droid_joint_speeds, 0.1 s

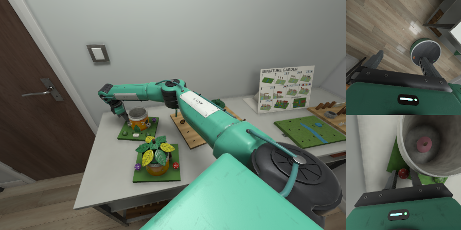R joints 84 14 -98 49 -98 89 -41, 759 -183 44, -6 -23 -97, -98 22 1, 37. L joints 31 115 -20 121 115 -91 21, 359 503 313, 0 0 -100, 0 -100 0, 110. Torso joints 605. Base. Head -38 42. Camera 121 -49 602, 58 -46 -67, -61 -79 0

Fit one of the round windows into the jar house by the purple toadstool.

[0.11, 0.04, 0.03, 0.10, 0.04, 0.12, 0.03, 0.67, 0.01, 0.00, -0.01, 0.00, 0.00, 0.00, 0.00, 0.00, 0.000, 0.000, 0.000, 0.00, 0.00, 0.00]
